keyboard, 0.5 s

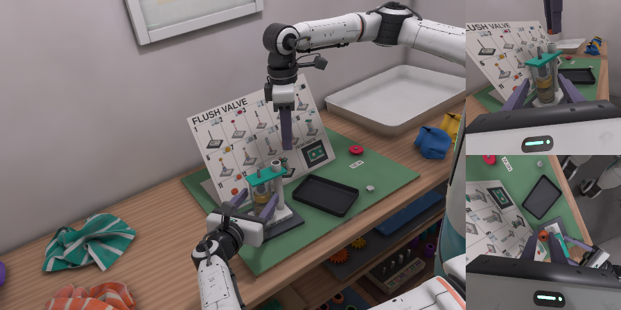R 72 455 721, -1 100 0, -15 0 -99, 27. L -18 565 646, 41 20 89, 91 0 -42, 75. Base. Camera 682, -9 55 83, 99 15 0

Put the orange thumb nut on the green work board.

R> d74 f36 w56 e21 x27 L> a35 r21 s76 i2 l1
